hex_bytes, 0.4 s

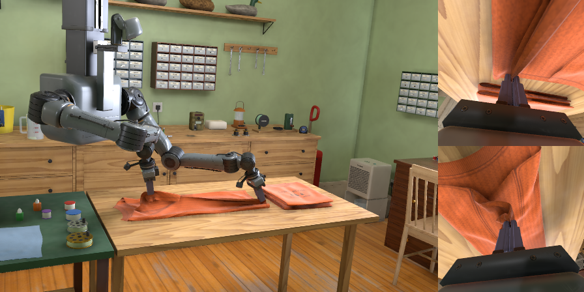R -267 610 1871, 11 97 21, -29 -17 94, 4. L 247 651 1997, 40 90 19, -42 0 91, 5. Base. Camera 692, 1 20 98, 100 -7 0

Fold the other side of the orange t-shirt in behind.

76568D622809861762FFF7B7757763800800800ECF800800800
